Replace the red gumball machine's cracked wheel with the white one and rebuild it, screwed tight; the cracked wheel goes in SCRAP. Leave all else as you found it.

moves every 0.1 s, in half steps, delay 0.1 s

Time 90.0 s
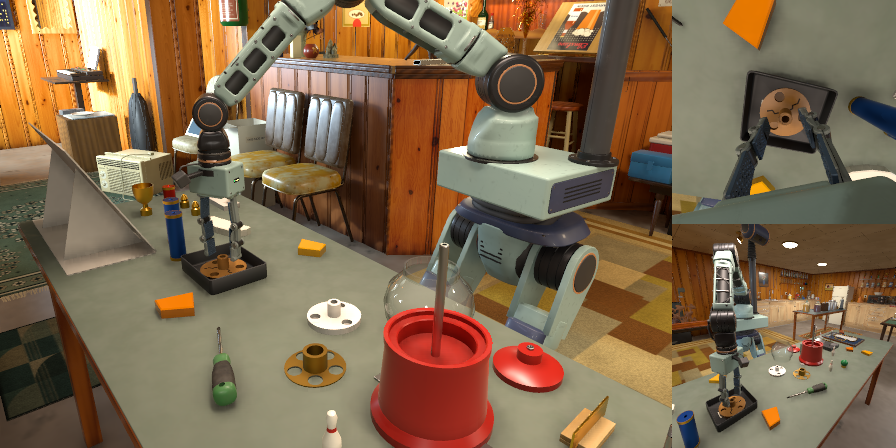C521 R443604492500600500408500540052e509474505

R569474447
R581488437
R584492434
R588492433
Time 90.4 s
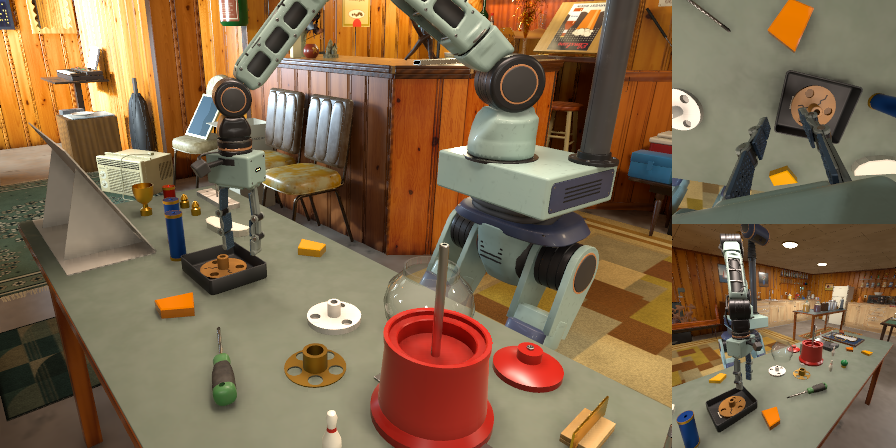C521 R459598480500600500408500540052e518463498

R587494431
R587494431
R586494434
R587492431
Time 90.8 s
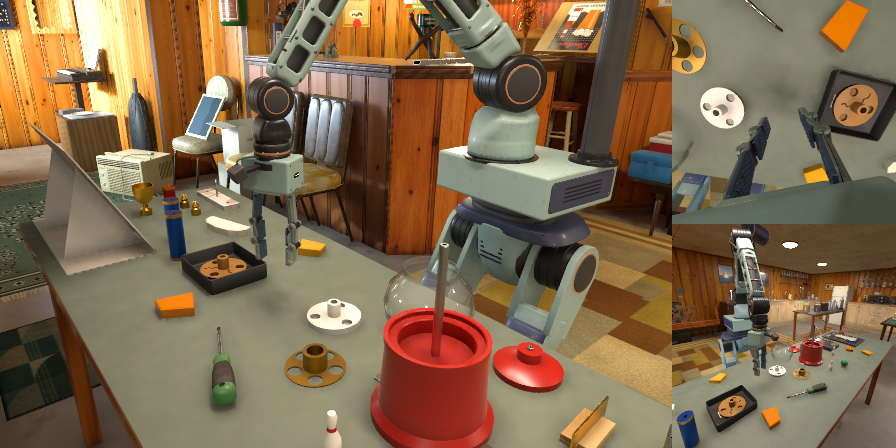C521 R478597465500600500408500540052e527456489

R585492432
R577496440
R562500453
R543510466
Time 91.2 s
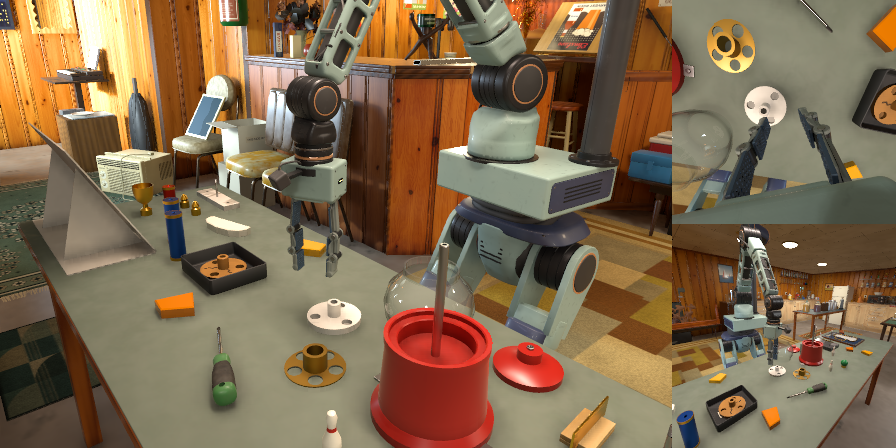C521 R496595452500600500408499540052e536452481

R524522481
R509522494
R502512499
hold
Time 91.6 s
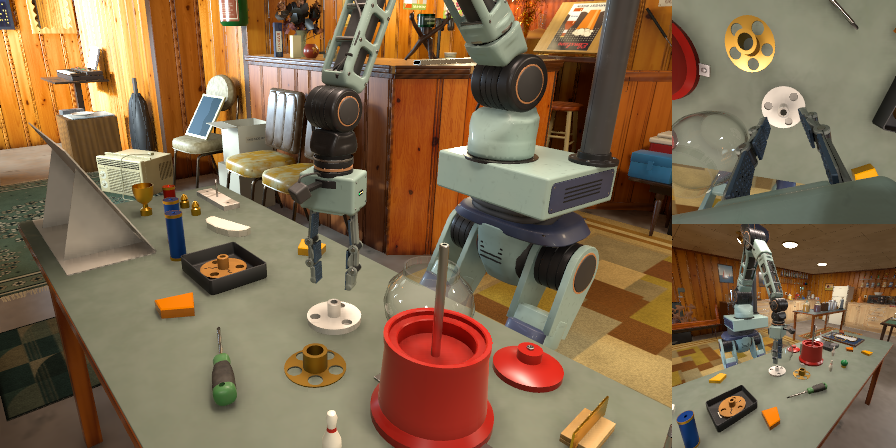C521 R501599448500600500408500540052e535454478

hold
R498500501500502500500
hold
R500500500
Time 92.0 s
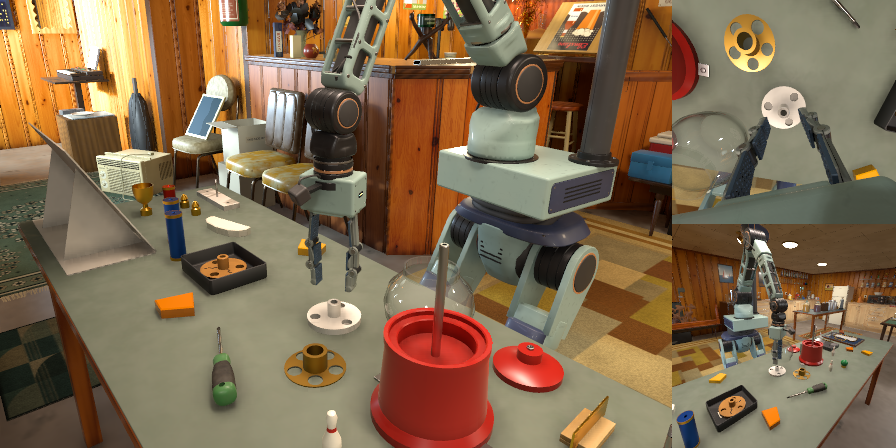C521 R501599448500600500409500540052e535454478

R500508500
R502522499
R502536499
R500544500
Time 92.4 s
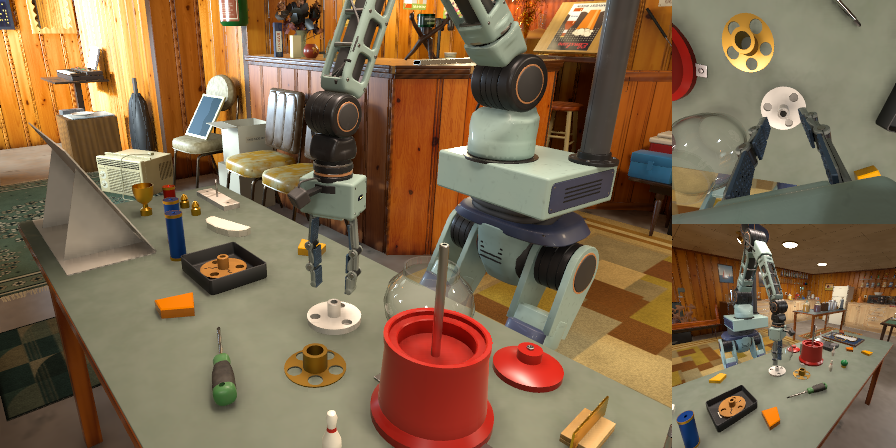C521 R501602448500600500409500540052e532457476

R500542500
R500532500
R500520500
hold
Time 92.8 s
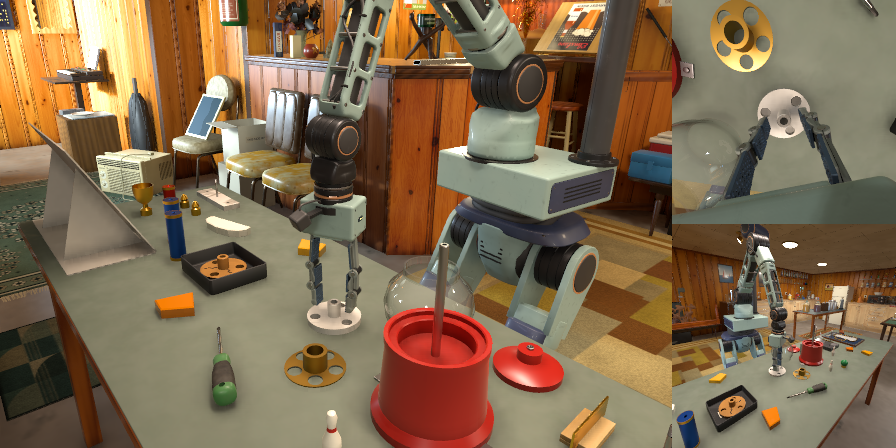C521 R501611448501600500409500540052e529461473

hold
hold
hold
R500500500500500500460
R500500500500500500460
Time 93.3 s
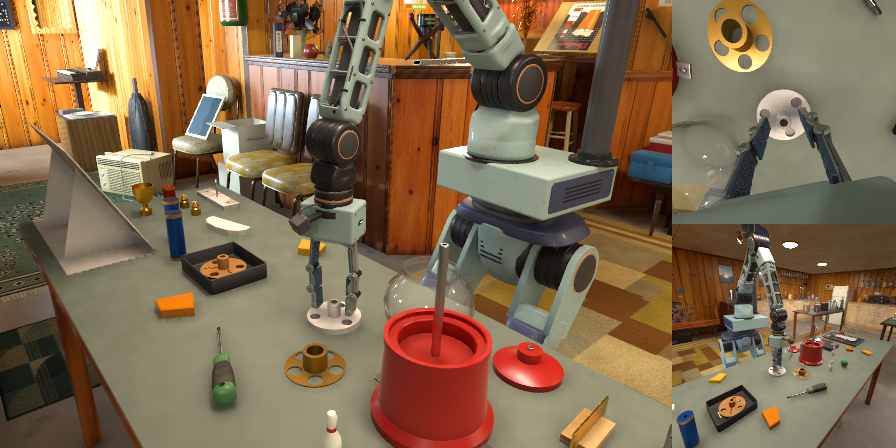C521 R501611448500600500409500540052e529461473

R500500500500500500460
R500500500500500500460
R500500500500500500471
hold
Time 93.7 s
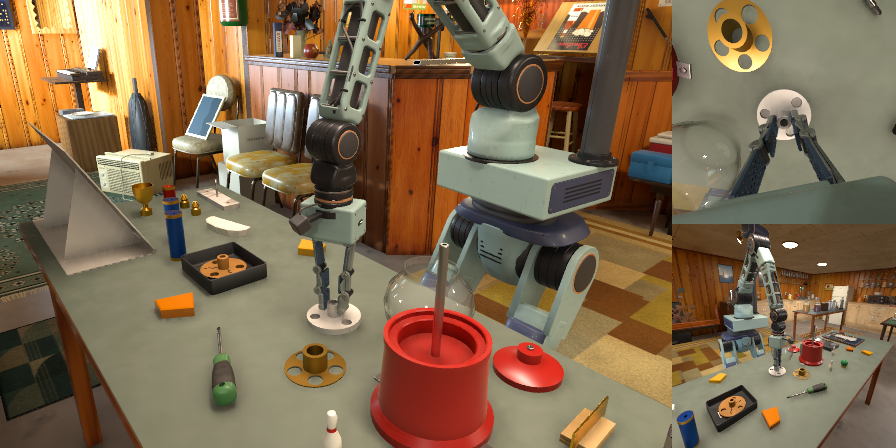C521 R501611448500600500409500540023e529461473

hold
hold
R500492500
R500476500
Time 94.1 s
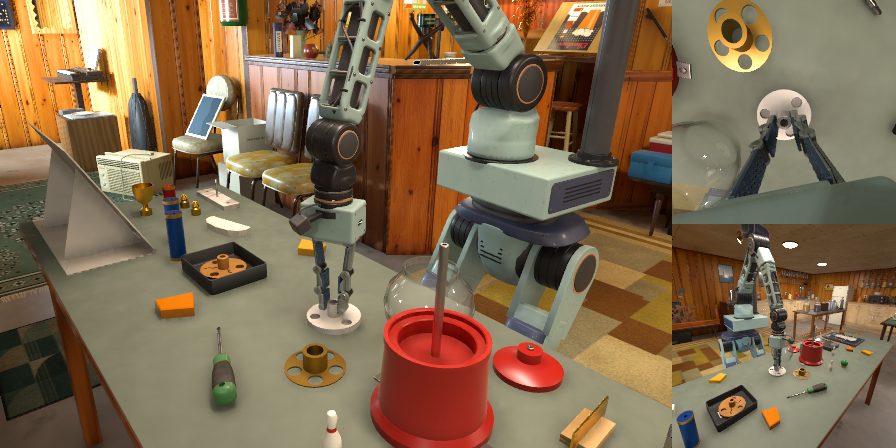C521 R501611448500600500409500540023e529461474

R500454500
R502432499
R505414495
R509402485
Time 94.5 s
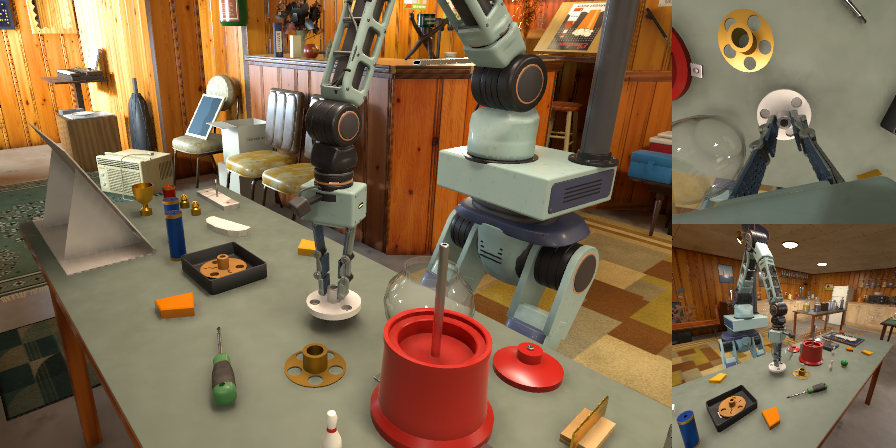C521 R501599448500600500409500540023e537452479

R514396476
R520400466
R525406452
R534418439
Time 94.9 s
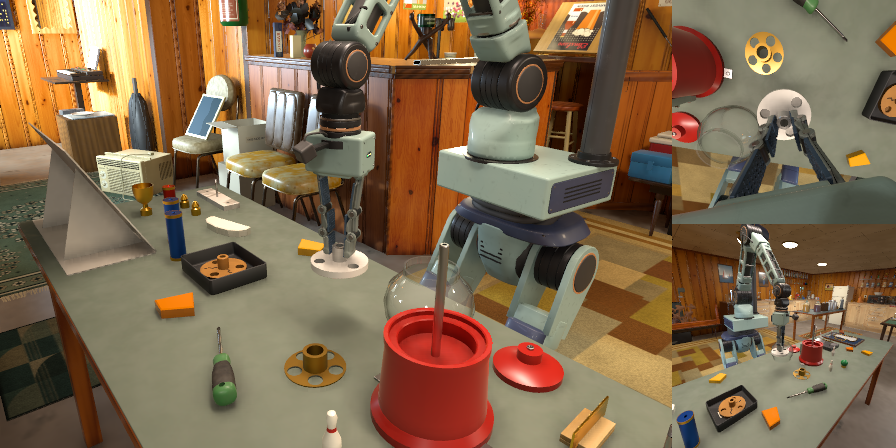C521 R505577442500600500409500540023e551443485

R539428430
R542432425
R542434423
R544434422
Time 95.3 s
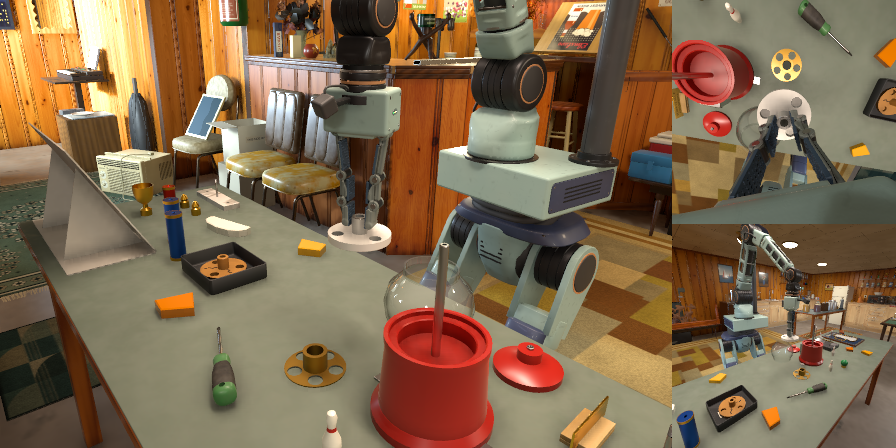C521 R513561427500600501408500540023e558440483

R544436422
R544438422
R544448418498500501500
R547464413
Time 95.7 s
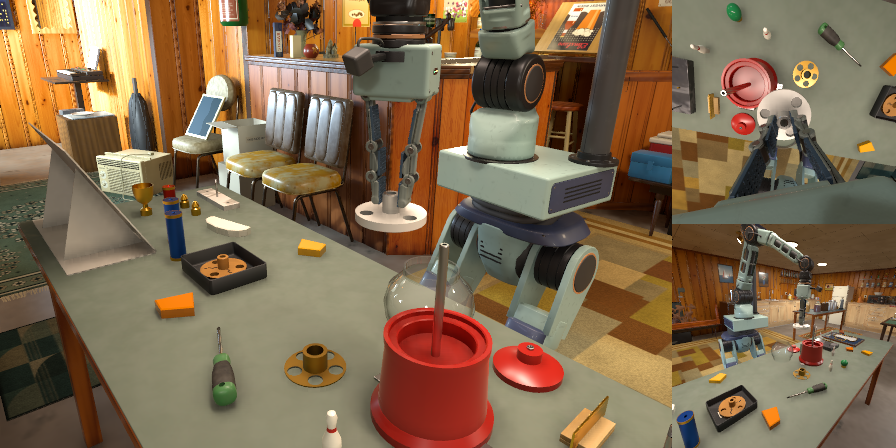C521 R523547410500600501408500540023e561441479

R546480417
R541492427
R531504446
R518516468
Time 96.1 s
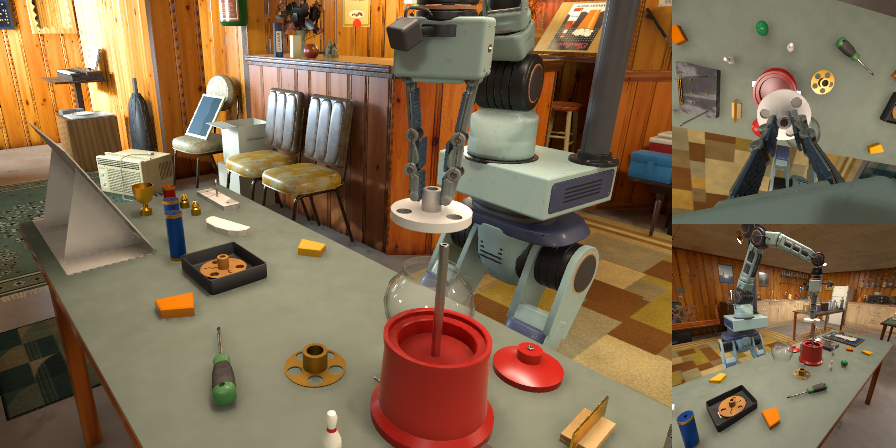C521 R533543393500600501408500540023e560445470

R507516486
R501508496
hold
hold
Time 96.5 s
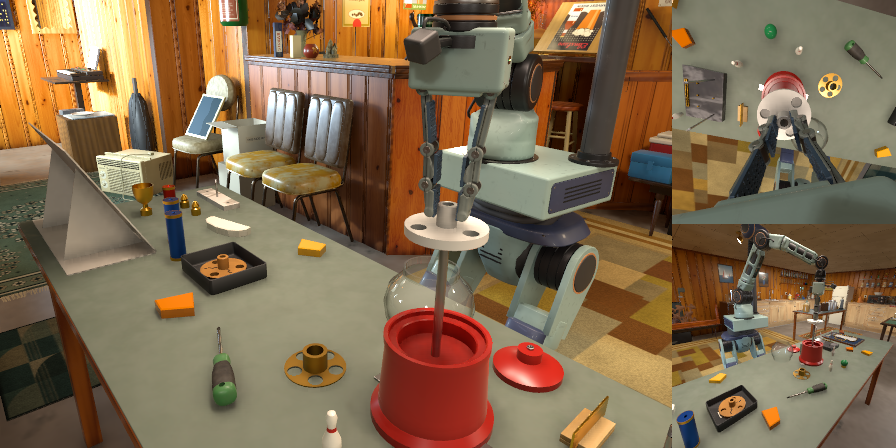C521 R535546390500600500408500540023e560446469

hold
R500504500
R501508502
R501512502
R500516500
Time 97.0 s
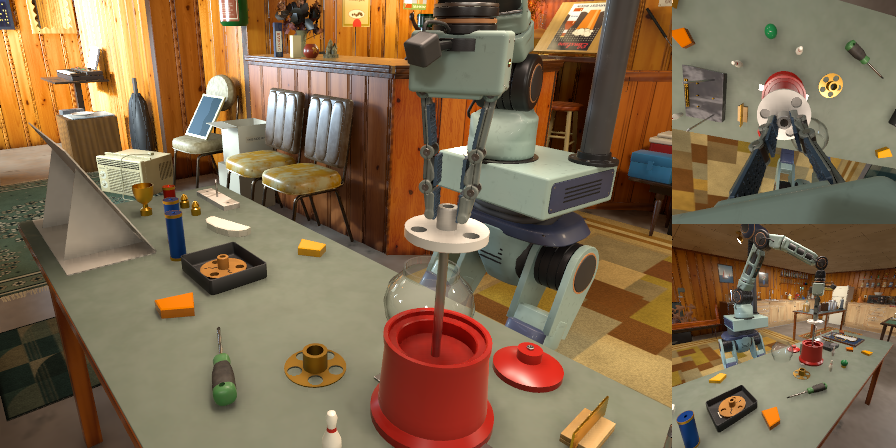C521 R535547390500600500408500540023e560446468

R500518500
R500520500
R500522500
R500528500
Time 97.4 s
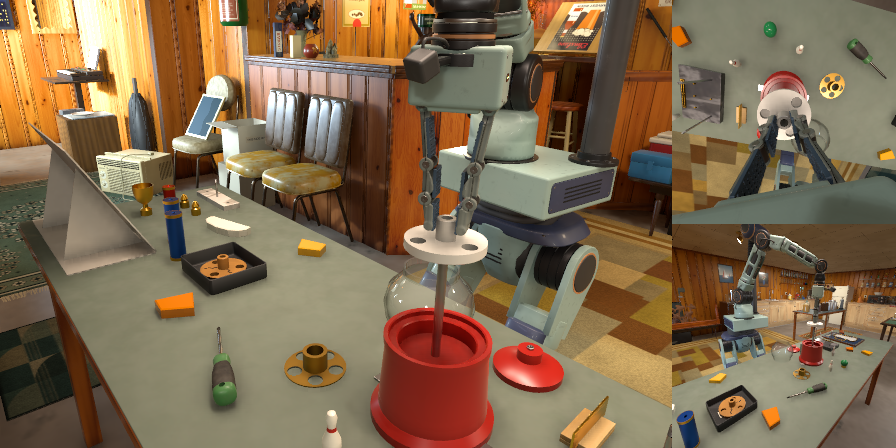C521 R535551390500600500408500540023e559447467

R500548500
R500568500
R500586500
R500596500
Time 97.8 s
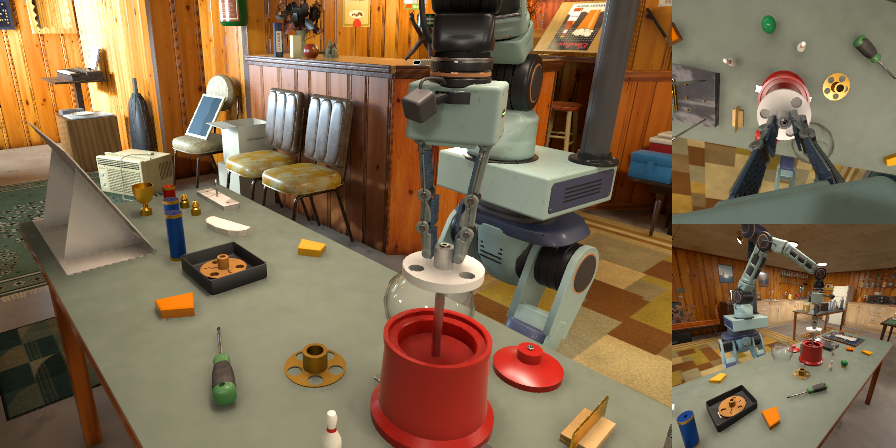C521 R535563390500600500408500540023e556451462

R500592500
R500582500
R498558501
R498536501
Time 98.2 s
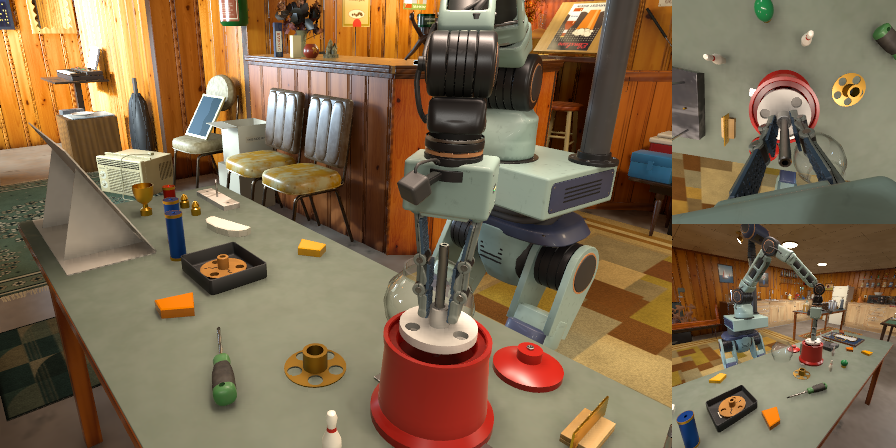C521 R535583390500600500408500540023e552457455

R501524502
R502518499
hold
R500502500
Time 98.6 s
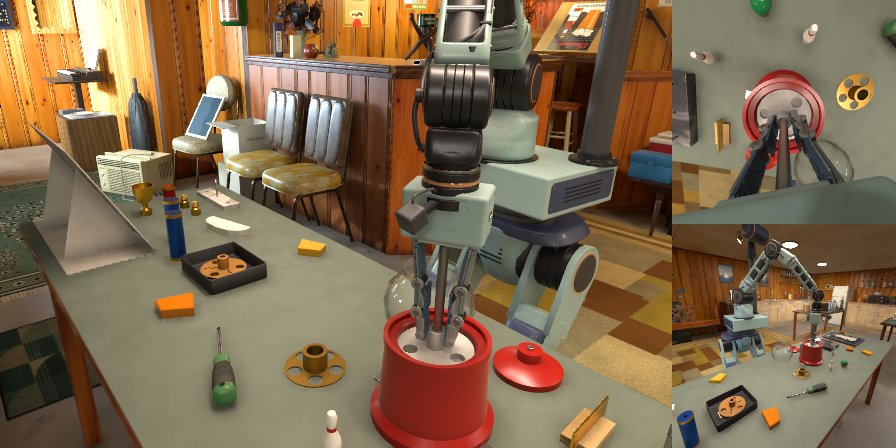C521 R535587390500600500408500540023e551459453

hold
hold
R500504500500500500535
hold
hold
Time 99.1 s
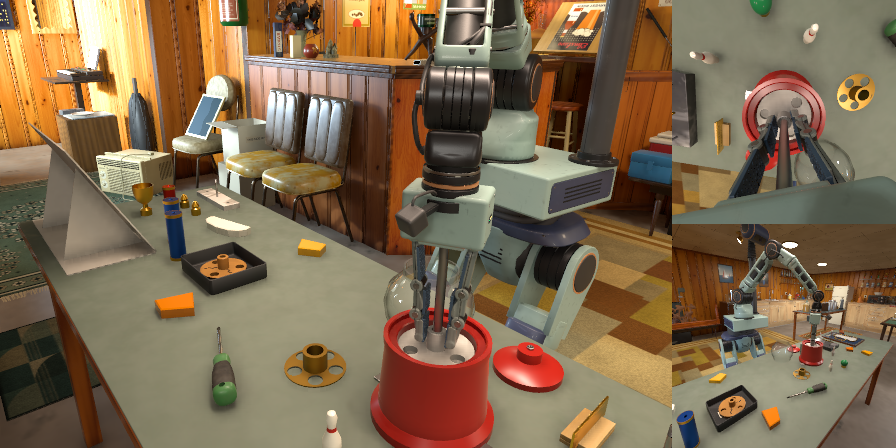C521 R535588390500600500408500540035e551459453

hold
hold
hold
R500488500
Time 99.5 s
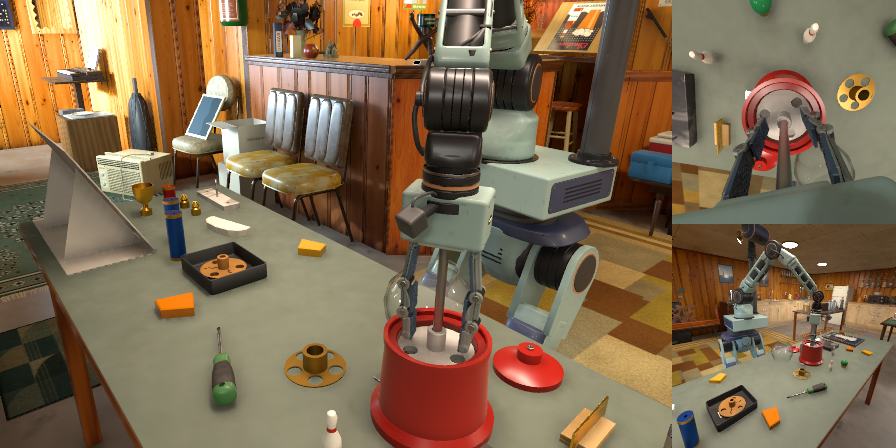C521 R535588390500600500408500540058e551459453

R500466500
R500438500
R500414500
R500398500
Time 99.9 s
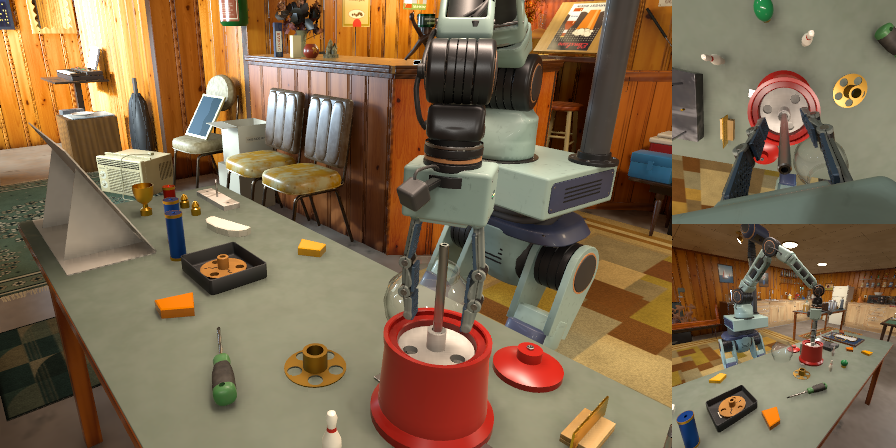C521 R535575390500600500408500540058e554453459

R500392500
R495396503
R484412510
R464440522
